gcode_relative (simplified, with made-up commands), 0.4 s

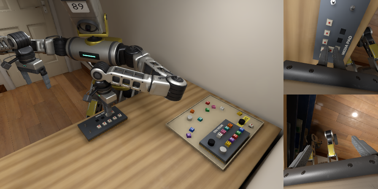R 306 -175 138, 0 0 -100, 0 -100 0, 110. L 305 188 58, 0 1 -100, -49 -87 -1, 15. Base. Camera 775 509 563, -76 -26 -59, -32 95 0

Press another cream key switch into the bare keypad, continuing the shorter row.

T2 G91 G1 X7.1 Y-25.4 Z-3.7 A-0.3 B0.2 C-0.9 S7.6
